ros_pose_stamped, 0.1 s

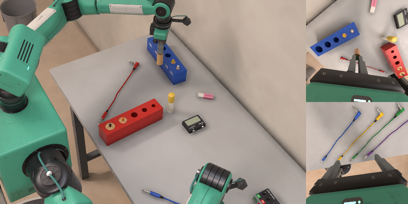R 425 -474 966, 0 0 -100, 0 -100 0, 110. L 678 213 981, -2 -1 -100, -64 -76 2, 9. Base. Camera -81 -957 2205, 36 57 -74, 87 -50 4
right_pose: {position: {x: 0.4253, y: -0.4738, z: 0.9656}, orientation: {x: -1.000, y: 0.000, z: 0.001, w: 0.001}}
right_gripper: {position: 0.1100}
left_pose: {position: {x: 0.6783, y: 0.2129, z: 0.9807}, orientation: {x: 0.939, y: -0.343, z: -0.007, w: 0.009}}
left_gripper: {position: 0.0086}
base: {forward: 0.0000, left: 0.0000, turn_left: 0.000}

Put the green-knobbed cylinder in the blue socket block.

right_pose: {position: {x: 0.4250, y: -0.4737, z: 0.9655}, orientation: {x: -1.000, y: 0.000, z: 0.001, w: 0.001}}
left_pose: {position: {x: 0.7200, y: 0.2451, z: 0.9790}, orientation: {x: 0.939, y: -0.343, z: -0.003, w: 0.006}}
left_gripper: {position: 0.0000}
